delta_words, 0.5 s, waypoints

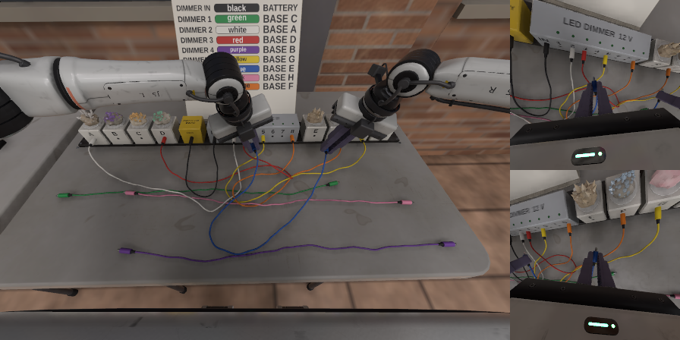R 208 412 395, -22 94 24, 94 28 -22, 11. L -5 407 395, 18 93 32, 92 -27 28, 11. Base. Head 0 53. Camera 502, 0 79 61, 100 0 0

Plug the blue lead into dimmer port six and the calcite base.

R left 3 down 28 away 22 tipaway 2 ccw 13 tipleft 2 close 11 L right 62 down 29 away 33 tipaway 2 cw 14 tipright 2 close 11 B500500500 E501500
